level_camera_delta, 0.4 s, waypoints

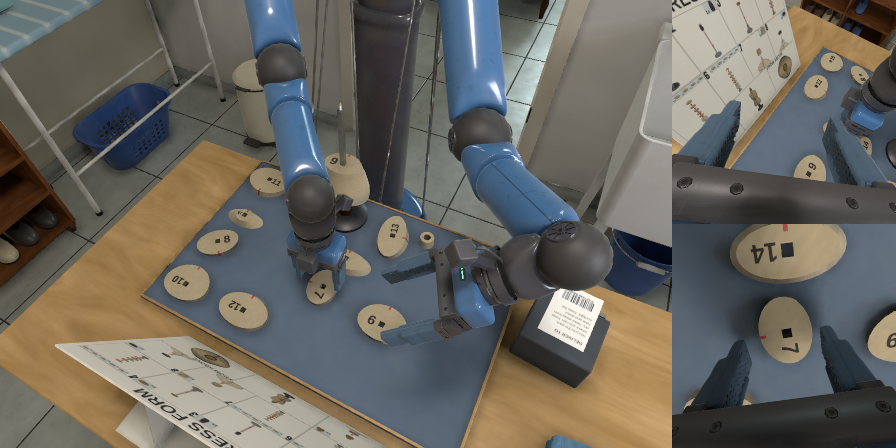R -67 761 485, -1 100 1, 91 1 -41, 69. L 50 550 302, -83 55 6, 7 0 100, 82. Base. Camera 821, -4 78 63, 100 5 0

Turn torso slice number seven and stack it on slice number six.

R502539499 L500500500 B500500500
